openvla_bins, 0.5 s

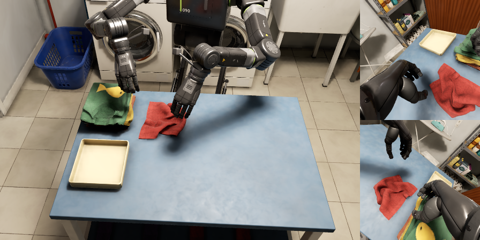R -174 -142 1308, 15 58 80, 14 79 -60, 42, tips 15 18 125, 21 75 125, 4 76 125, -13 76 121, -28 78 109. L -3 -49 1237, -15 51 85, 47 -72 51, 42, tips 15 -18 124, 21 -75 125, 4 -76 125, -13 -75 122, -28 -78 109. Base. Camera 1034, 2 -69 -73

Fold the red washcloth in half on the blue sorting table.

153 119 147 117 84 102 111 128 128 128 128 128 128 128 128 128 128 128 128 128 128 128 102 141 138 117 152 150 111 128 128 128 128 128 128 128 128 128 128 128 128 128 128 128 128 128 128
